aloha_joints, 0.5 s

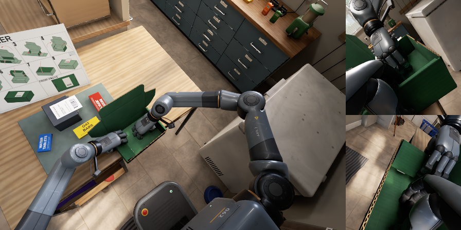R joints 73 57 -96 86 -57 43 119, 513 -81 822, -5 -11 -99, 9 99 -11, 41, tips 17 18 123, 26 76 125, 6 76 125, -15 75 121. L joints 55 59 -77 87 -49 39 104, 525 62 835, 2 -20 -98, -13 97 -20, 42, tips 17 -19 123, 26 -76 125, 6 -79 124, -15 -77 121. Torso joints 625. Base. Camera 310 90 1645, 23 -38 -89, -57 -80 20
[0.953, 1.038, -1.341, 1.523, -0.858, 0.681, 1.812, 0.43, 0.017, -0.019, 0.123, 0.026, -0.076, 0.125, 0.006, -0.079, 0.124, -0.015, -0.077, 0.121, 1.282, 1.001, -1.669, 1.504, -0.989, 0.748, 2.076, 0.43, 0.017, 0.018, 0.123, 0.026, 0.076, 0.125, 0.006, 0.076, 0.125, -0.015, 0.075, 0.121, 0.625, 0.000, 0.000, 0.000]

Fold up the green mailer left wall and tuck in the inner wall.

[1.054, 1.018, -1.433, 1.496, -0.952, 0.703, 1.935, 0.29, 0.017, -0.028, 0.122, 0.026, -0.069, 0.124, 0.006, -0.073, 0.124, -0.015, -0.075, 0.121, 1.279, 0.982, -1.678, 1.479, -0.990, 0.758, 2.074, 0.49, 0.017, 0.018, 0.124, 0.026, 0.076, 0.125, 0.006, 0.088, 0.128, -0.015, 0.075, 0.121, 0.624, 0.000, 0.000, 0.000]
